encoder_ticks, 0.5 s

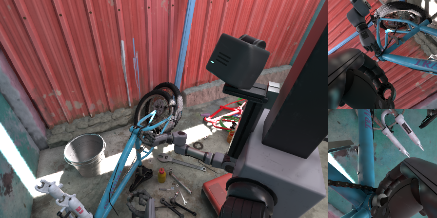R joints 1 -2 86 -72 38 -24, 579 -133 534, 98 -2 19, 2 100 0, 23, tips 16 27 124, 22 62 126, 5 67 125, -12 43 56, -28 40 51. L joints -26 15 110 -66 32 -13, 427 199 515, 100 0 0, 0 100 0, 32, tips 15 -22 124, 22 -69 125, 5 -69 125, -12 -43 56, -28 -40 51. Torso joints 102. Base. Camera 148 463 1335, 35 -69 -64, -89 -46 1
2054,2030,3027,1226,2482,1773,23,16,27,124,22,62,126,5,67,125,-12,43,56,-28,40,51,1751,2218,3302,1299,2415,1903,32,15,-22,124,22,-69,125,5,-69,125,-12,-43,56,-28,-40,51,102,0,0,2048

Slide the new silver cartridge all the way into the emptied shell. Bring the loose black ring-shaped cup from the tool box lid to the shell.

2055,2030,3026,1227,2482,1772,29,16,22,124,22,67,126,5,72,125,-12,42,56,-27,39,51,1752,2217,3301,1299,2415,1903,17,16,-36,121,22,-63,124,5,-62,123,-12,-43,56,-28,-40,51,103,0,0,2048
